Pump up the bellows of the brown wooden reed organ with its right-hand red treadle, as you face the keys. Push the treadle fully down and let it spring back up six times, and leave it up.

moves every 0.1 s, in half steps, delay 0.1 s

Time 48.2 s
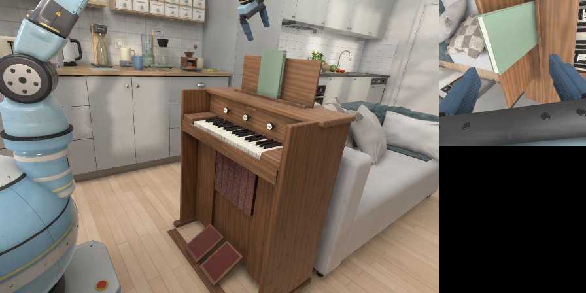C520 R542474548547582533433557452094e423415467

hold
hold
hold
hold
hold
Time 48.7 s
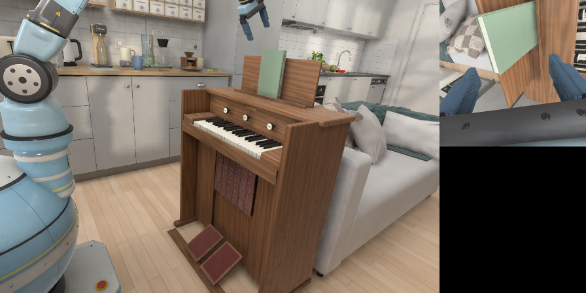C520 R542474548547582533433557452094e423415467

hold
hold
hold
hold
hold
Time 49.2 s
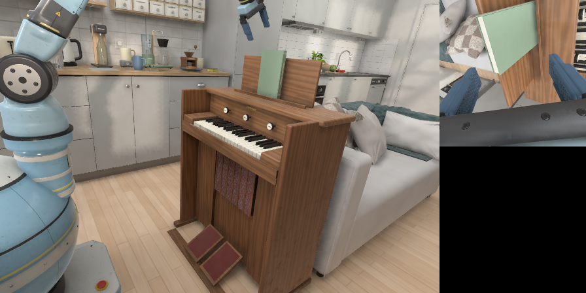C520 R542474548547582533433557452094e423415467

done
